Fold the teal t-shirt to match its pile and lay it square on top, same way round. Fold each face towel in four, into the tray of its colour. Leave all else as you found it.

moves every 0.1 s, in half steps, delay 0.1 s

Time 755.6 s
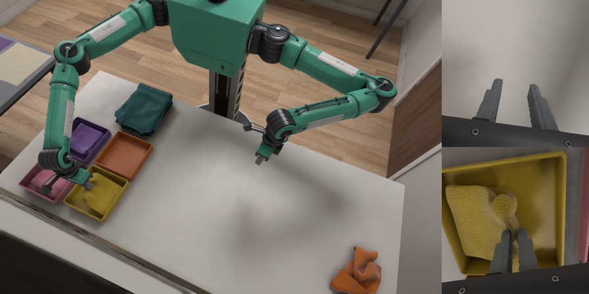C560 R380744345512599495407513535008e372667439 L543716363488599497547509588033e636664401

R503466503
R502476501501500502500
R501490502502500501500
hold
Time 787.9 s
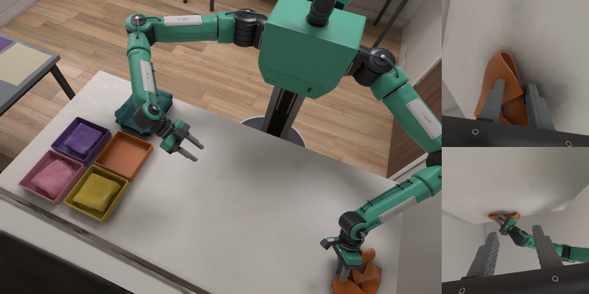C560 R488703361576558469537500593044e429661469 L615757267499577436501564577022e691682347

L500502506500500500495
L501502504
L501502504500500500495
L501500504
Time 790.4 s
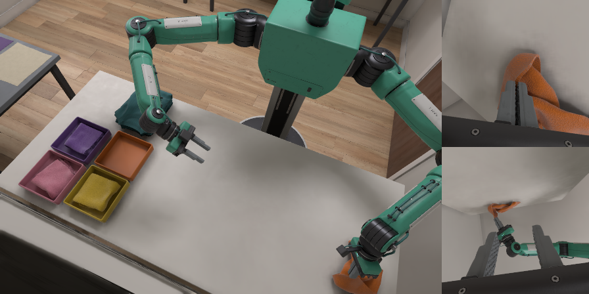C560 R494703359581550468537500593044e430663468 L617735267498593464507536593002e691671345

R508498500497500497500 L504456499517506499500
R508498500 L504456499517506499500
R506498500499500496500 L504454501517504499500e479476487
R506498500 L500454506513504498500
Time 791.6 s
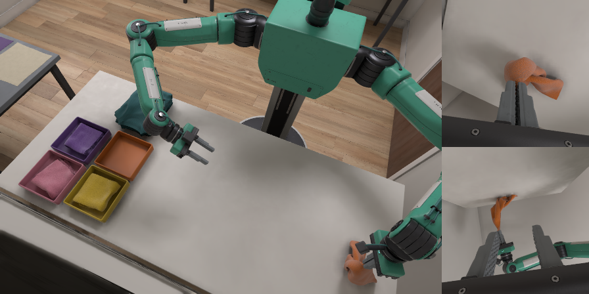C560 R498703359583544467537500593044e430665467 L615706273498599487518514597002e686659342

R508498502499500498500 L492452519507506498500e483480493
R506498500 L495450517509506498500e481476492
R506498500499500498500 L495450517509506498500e485478495
L492452519509506498500e483478495
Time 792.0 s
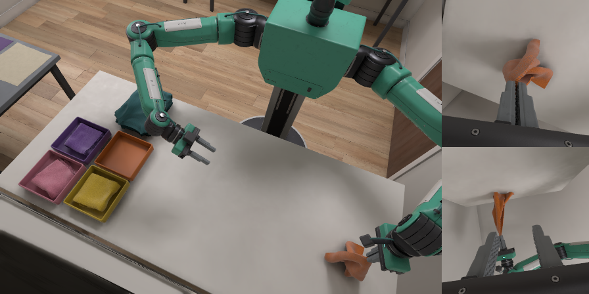C560 R499703358584543467537500593044e430666466 L614697276498600492522508597002e684655342

R506498502499500498500 L490452520507506498500e483482495
R506498502 L483458528504504499500e487484496
R506498502 L475464534502504499500
R506498502499500498500 L470468539502504499500
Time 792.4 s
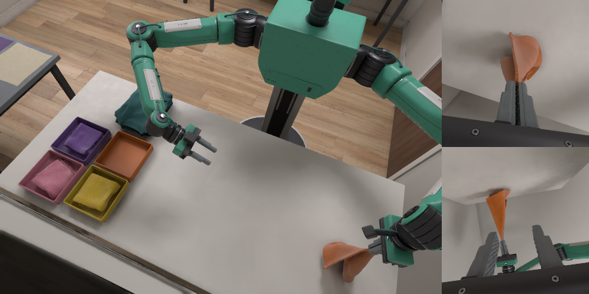C560 R500703358584542466537500593044e430666466 L609687282499600495526505597002e682651341

R506498502 L470472537502506501500
L481482523
hold
hold
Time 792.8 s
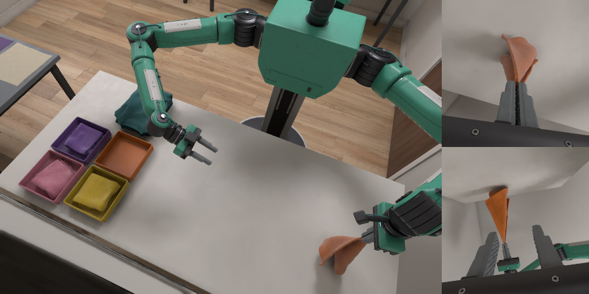C560 R501703358585541466537500593044e430667466 L605685286499600496528504596002e681650341

hold
L501498502
hold
L500496506
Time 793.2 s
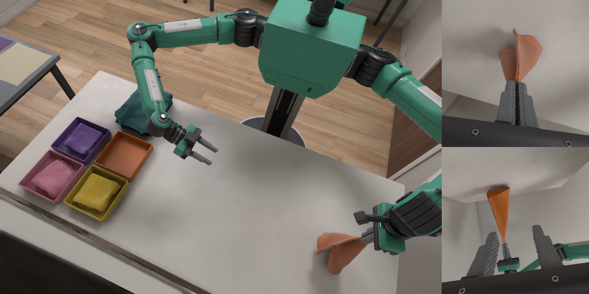C560 R501703358585541466537500593044e430667466 L606685286499600496527504596002e681650341

R504498501 L489486517500502500500
R506498500501500498500 L476474531502504499500
R506498502499500498500 L468468538502506499500
R504500501 L467468540502506499500
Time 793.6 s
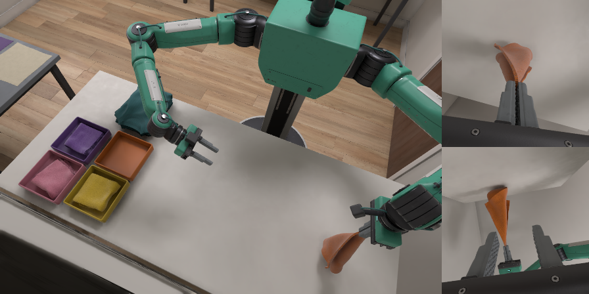C560 R501703358585540466537500593044e430667466 L601681291499600497530503595002e679648340

R506498502499500498500 L468468538
R506498500 L470468539502504501500
R506498500 L470468539502506501500e478482496
R506498500499500498500 L470468539502506499500e478476498
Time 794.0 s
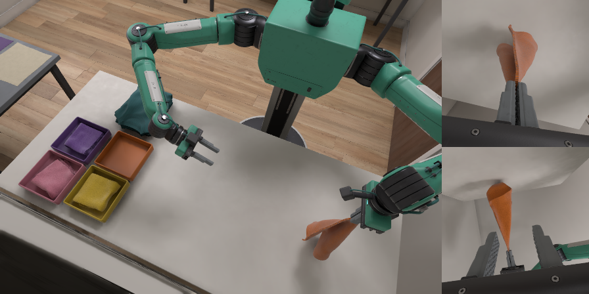C560 R502703358586539466537500593044e430668465 L594674299499600498533502594002e675645339

R506498502 L470470539502504499500e477470499
R506498502 L468470538502504501500e479464502
R506496502 L468468538502506501500e477466501
R506498502499500498500 L470470539502506501500e472480496
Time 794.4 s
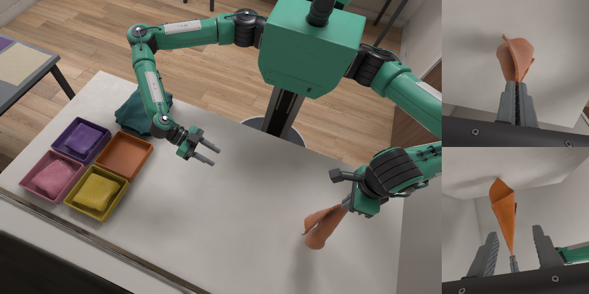C560 R503703358586538466537500593044e430668465 L587668307500600499536501593002e671638340

R506498500 L471480535e475490495
R506498500499500498500 L469490533
R506498500 L472494531502502501500
R506498502499500498500 L472496531
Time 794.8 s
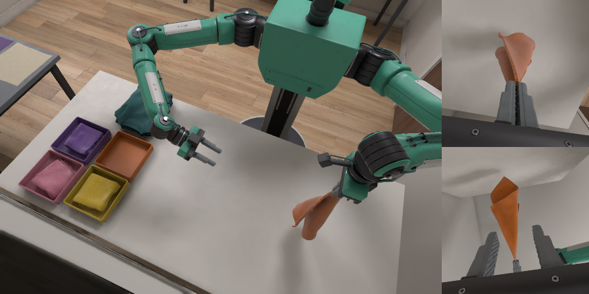C560 R504703357587536466537500593044e430669465 L580665314500600500538500592002e667636339

R508498500 L470496531500502500500
L470494531
R506498500499500498500 L470494531500502500500
R506498500 L472494531
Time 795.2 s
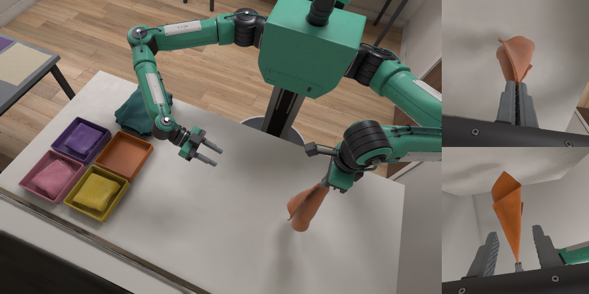C560 R505703357587534465537500593044e430670464 L574665320500600500539500592002e662635338

R508498500 L469496533500502500500
R508498502499500498500 L470496531e473488500
R508498502 L472496531500502500500
R506498502 L472494531
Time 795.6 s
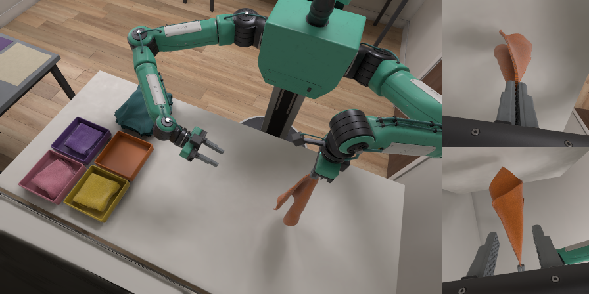C560 R507703357588532465537500593044e431671464 L568664326500600500540500592002e657633338

R506496500499500498500 L472494531
R509498498 L472494529
R509500498499500498500 L479496523500502500500
R510498501499500498500 L485498516
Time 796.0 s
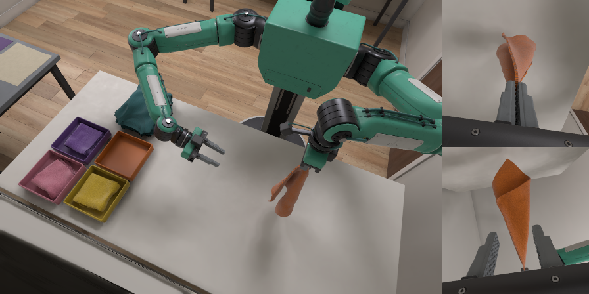C560 R508703356589530465537500593044e431672464 L561663332500600500541500591002e651631338

R510498501499500498500 L488498513
R511498499499500498500 L490498514
R511498499499500498500 L490498514
R510498501499500498500 L490500512
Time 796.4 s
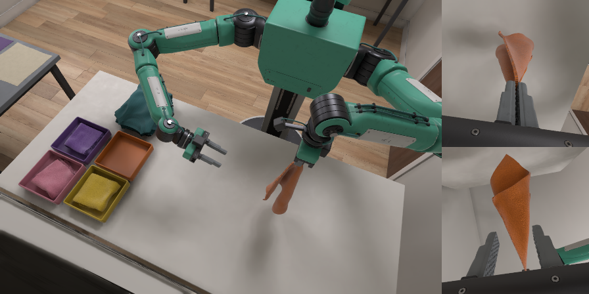C560 R509703356589529465537500593044e431673463 L559663334500600500541500591002e649631338

R510498501499500498500e503502490 L490498512
R511498499499500496500e502502492 L490498512
R509498498 L488498513
R508498500499500498500 L490500512
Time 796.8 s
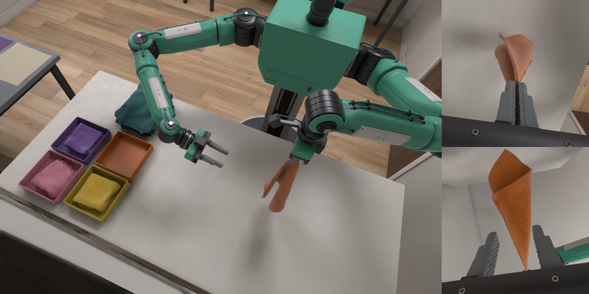C560 R511703356590526465537500593044e431673462 L555663336500600500541500591002e646630338

L494498507
R504498501
R504498501 L503498503
hold
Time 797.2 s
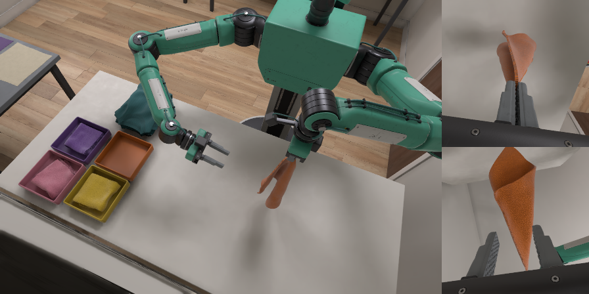C560 R511703356590525464537500593044e431674462 L555663337500600500541500591002e645630338

hold
hold
L504498499
R504496501
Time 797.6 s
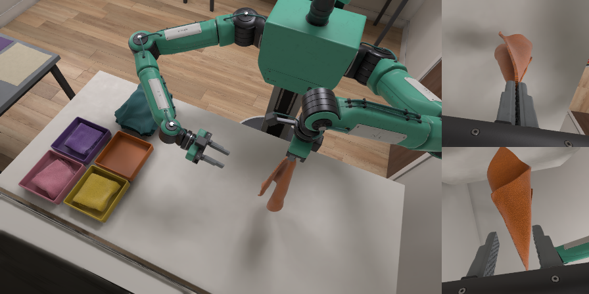C560 R511703356590525464537500593044e431674462 L555663337500600500541500591002e645630338

hold
hold
hold
hold
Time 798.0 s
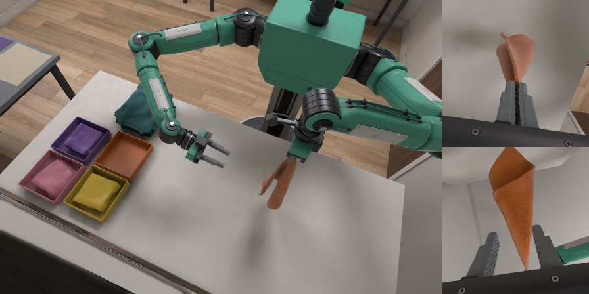C560 R512703356590525464537500593044e431674462 L555663337500600500541500591002e645630338

hold
hold
hold
hold
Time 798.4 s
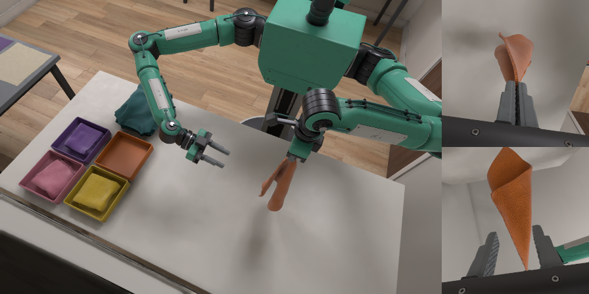C560 R512703356590525464537500593044e431674462 L555663337500600500541500591002e645630338

hold
hold
hold
hold
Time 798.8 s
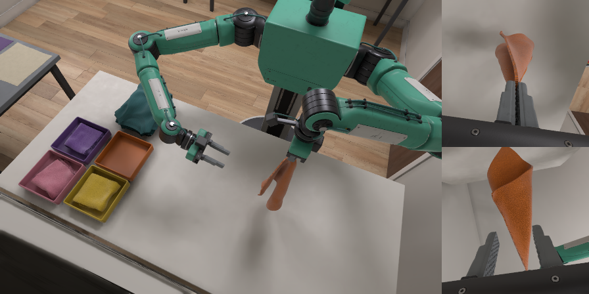C560 R512703356590525464537500593044e431674462 L555663337500600500541500591002e645630338

hold
hold
hold
hold
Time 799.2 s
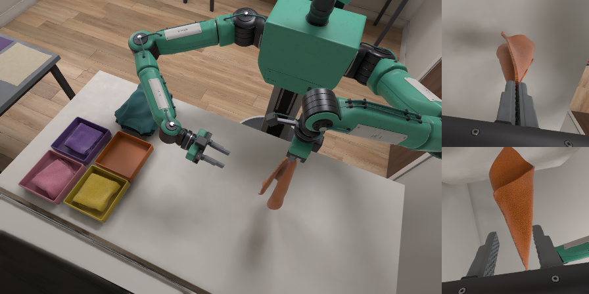C560 R512703356590525464537500593044e431674462 L555663337500600500541500591002e645630338

hold
hold
hold
hold
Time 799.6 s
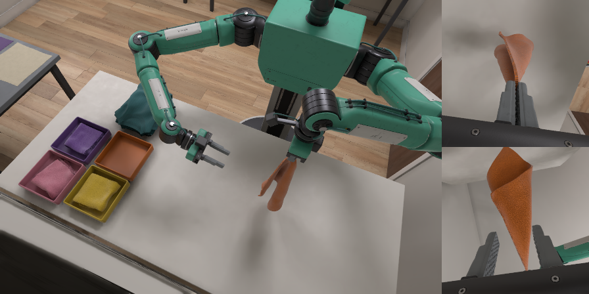C560 R512703356590525464537500593044e431674462 L555663337500600500541500591002e645630338

hold
hold
hold
hold
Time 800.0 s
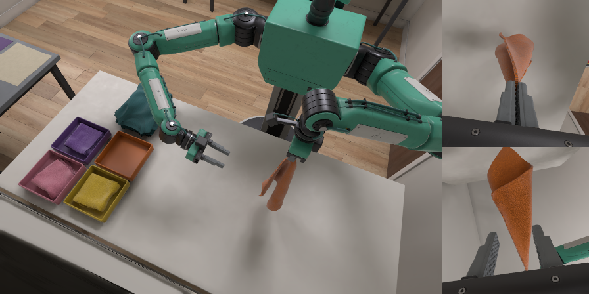C560 R512703356590525464537500593044e431674462 L555663337500600500541500591002e645630338

hold
hold
hold
hold
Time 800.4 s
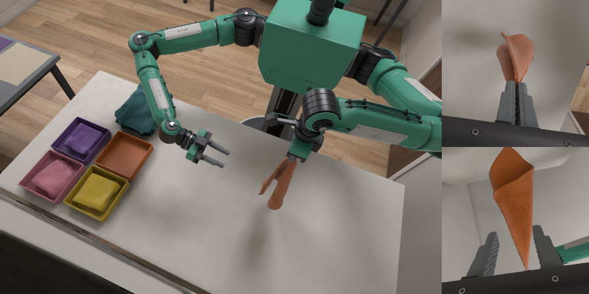C560 R512703356590525464537500593044e431674462 L555663337500600500541500591002e645630338

R506500502500500500503 L504498501500506500500
R510500501500498500500 L504498501500512500500
R515502498499494502500 L504498501500518500500
R514504496499492502500 L504498501500522500500
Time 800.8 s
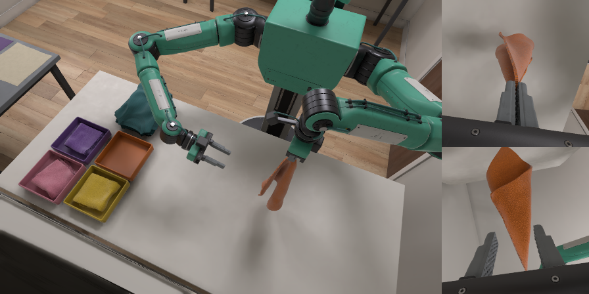C560 R513703356591526466535500594047e432674461 L555663337500600500548500588002e645631338

R514506494501492502500 L501498502500526500500
R516506494502492501500 L501498502500528500500e498506499
R518506495499490502500 L503498503499530502500
R519506493499490502500 L504498501499532502500e503492503
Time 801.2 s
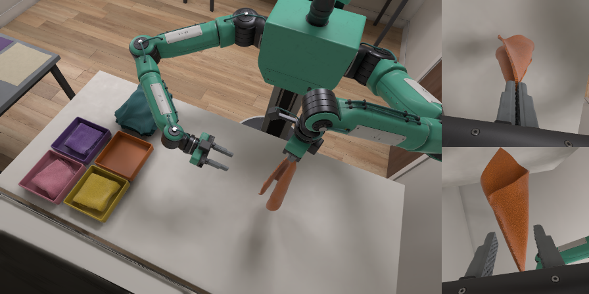C560 R516705354592527472529500596047e433675456 L555663337500600500564500577002e645632337

R521506494501490502500 L504498501500534500500e502480507
R521508494501490502500 L502498501500536500500
R519510493499488502500 L501498502500536500500
R521510492499488502500 L501498502500536500500
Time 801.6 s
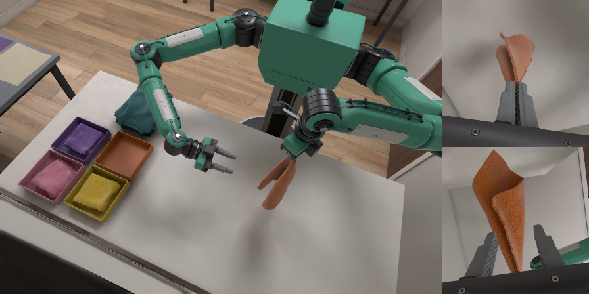C560 R520708352594528481520500598047e435676449 L555663337500600500583500555002e646630338

R521510492501490502500 L501498502500538500500e496504499
R521508494501490502500e515500463 L503500503500538500500
R518506495499490502500e515498465 L503498503498536501500
R519506493499490502500 L504498501499532502500
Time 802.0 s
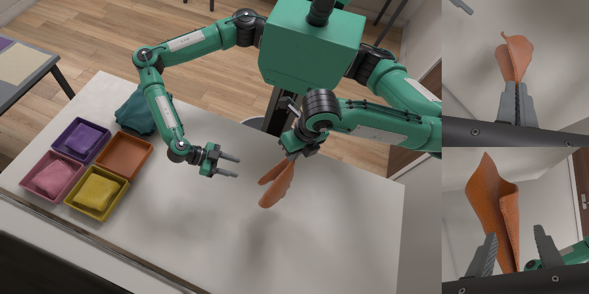C560 R524709350595529487513500599047e438676443 L555663337500600500594500534002e646631338

R517506492499490502500 L502498501500530500500
R516506494499490502500 L502498501500530500500e498494501
R514506496499492502500 L501498502498528499500e502480507
R513504498499494502500 L503498503500522500500
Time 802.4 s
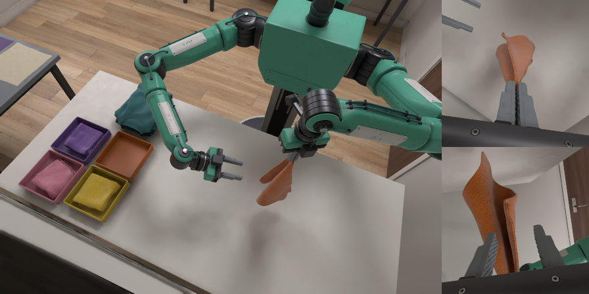C560 R526711349595530494506500600047e440677438 L555663337500600500599500513002e646629338

R511504497499494502500 L503498503500518500500
R509502497 L502498501500516500500
R506502500502498501500
hold
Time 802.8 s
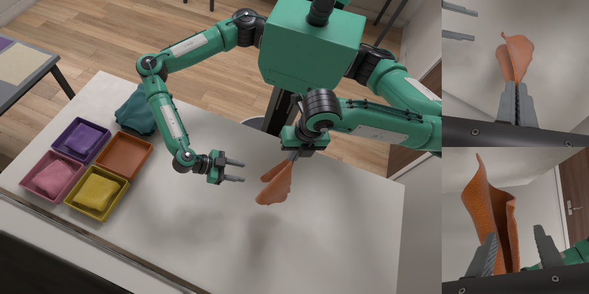C560 R528712348595531497504500600047e442677435 L555663337500600500600500502002e646630338

R501498502
hold
hold
hold
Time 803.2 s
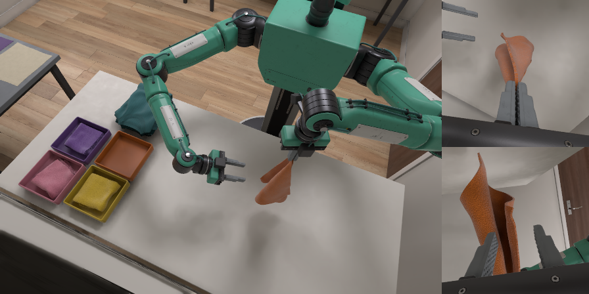C560 R528712348595531497503500600047e442677435 L555663337500600500600500502002e646630338

hold
hold
hold
hold
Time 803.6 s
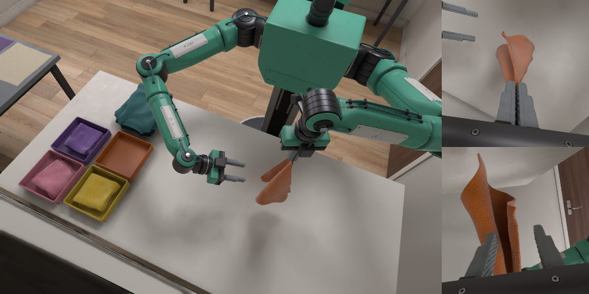C560 R528712348595531497503500600047e442677435 L555663337500600500600500502002e646630338

hold
hold
hold
hold
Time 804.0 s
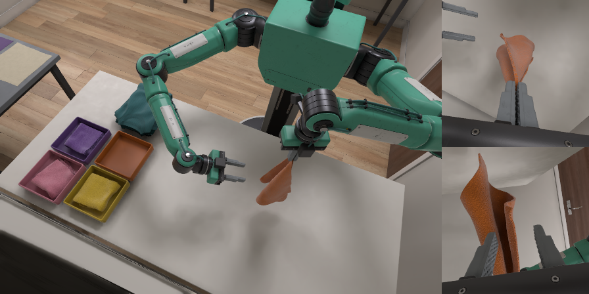C560 R528712348595531497503500600047e442677435 L555663337500600500600500502002e646630338

hold
hold
R525504499500500500495
R549512496
R562516494500498500496
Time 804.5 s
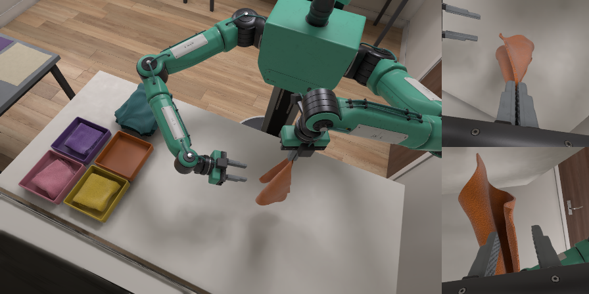C560 R533713347595531497503500600042e443678433 L555663337500600500600500502002e646630338

R558514494500500500494
R547510495
R536508498
R531508501e515504479
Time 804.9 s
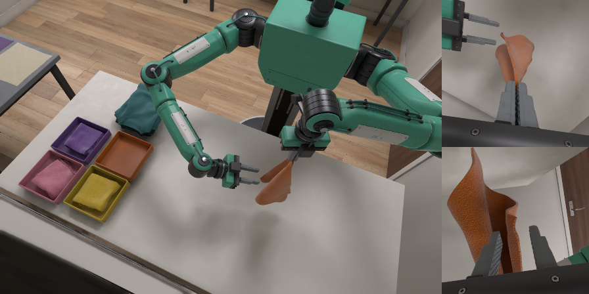C560 R543716346595531497503499600036e447681428 L555663337500600500600500502002e646630338

R531508501498500501496e515502479
R532506499e514504481
R532506499500500500494e516510480
R532508499e516510482
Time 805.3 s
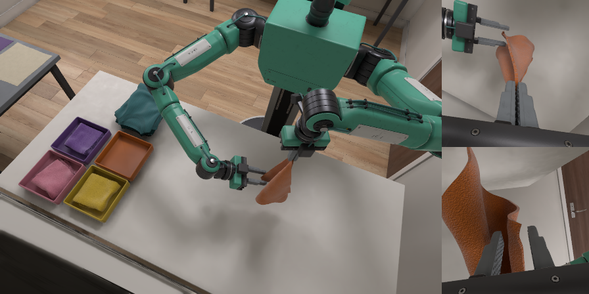C560 R549718346595531497503500600026e449681425 L555663337500600500600500502002e646630338

R531508501e516510482
R522506502e509506490
hold
hold
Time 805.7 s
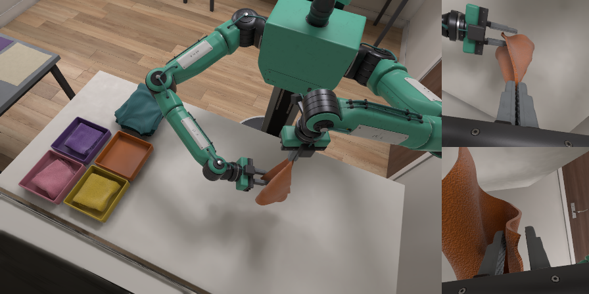C560 R554720345595531497503500600026e451682423 L555663337500600500600500502002e646630338

R499498502500500500495
hold
R502498501500500500495
hold
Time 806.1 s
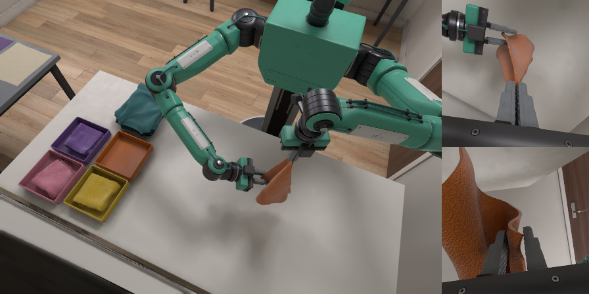C560 R553719345595531497503500600016e451682423 L555663337500600500600500502002e646630338

R501498502
hold
R499498502500500500495
hold
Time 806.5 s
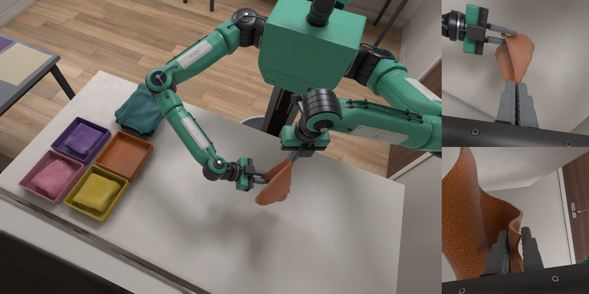C560 R553719345595531497503500600011e451682423 L555663337500600500600500502002e646630338

R501498502500500500497
hold
R501498502500500500497
hold
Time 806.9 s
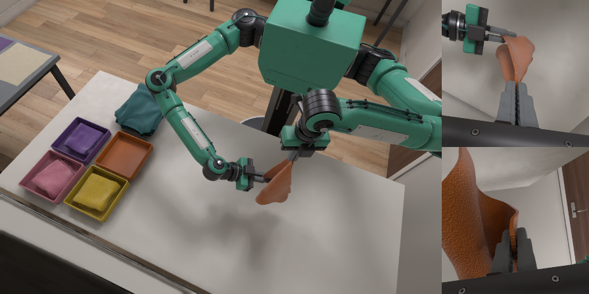C560 R553719346595531497503500600003e451682423 L555663337500600500600500502002e646630338

hold
hold
hold
R501498502499500502504
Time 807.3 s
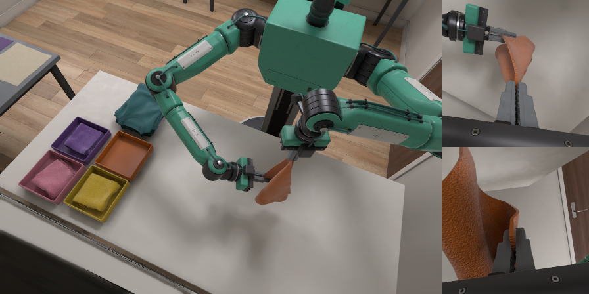C560 R553719345595531497503500600003e451682423 L555663337500600500600500502002e646630338

hold
hold
hold
hold
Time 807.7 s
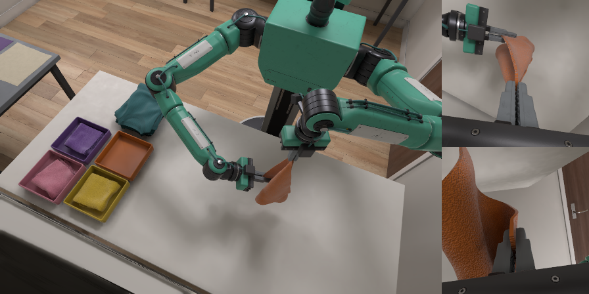C560 R553719346595532497503500600003e450682423 L555663337500600500600500502002e646630338

hold
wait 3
R496494507499502504500 L508496502502496501500
R489488516499504510500 L514494502506490502500
R484486520502506515500 L519492506508486500500
